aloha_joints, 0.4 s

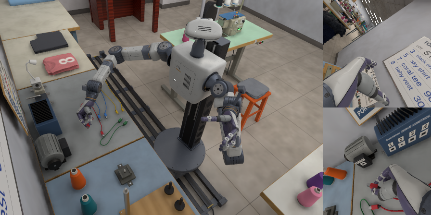R joints 63 54 -72 92 72 -35 97, 666 -187 874, 20 86 -47, 81 -41 -42, 3, tips 15 33 124, 16 57 126, 7 45 64, -10 43 57, -22 41 52. L joints 30 44 30 143 23 -89 114, 449 432 1268, 96 -23 13, -24 -97 1, 96, tips 15 12 123, 21 -106 124, 4 -106 125, -13 -107 122, -28 -104 102. Torso joints 619. Base. Camera 934 644 1851, -50 -49 -71, -75 65 8
[0.532, 0.764, 0.520, 2.487, 0.403, -1.553, 1.989, 1.00, 0.015, 0.012, 0.123, 0.021, -0.106, 0.124, 0.004, -0.106, 0.125, -0.013, -0.107, 0.122, -0.028, -0.104, 0.102, 1.099, 0.936, -1.264, 1.598, 1.249, -0.604, 1.697, 0.03, 0.015, 0.033, 0.124, 0.016, 0.057, 0.126, 0.007, 0.045, 0.064, -0.010, 0.043, 0.057, -0.022, 0.041, 0.052, 0.619, 0.000, 0.000, 0.000]

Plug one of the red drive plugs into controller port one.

[0.532, 0.764, 0.520, 2.487, 0.402, -1.553, 1.989, 1.00, 0.015, 0.012, 0.123, 0.021, -0.106, 0.124, 0.004, -0.106, 0.125, -0.013, -0.107, 0.122, -0.028, -0.104, 0.102, 1.062, 0.958, -1.217, 1.564, 1.374, -0.625, 1.854, 0.00, 0.016, 0.041, 0.122, 0.017, 0.049, 0.123, 0.006, 0.044, 0.064, -0.010, 0.043, 0.056, -0.021, 0.041, 0.052, 0.619, 0.000, 0.000, 0.000]
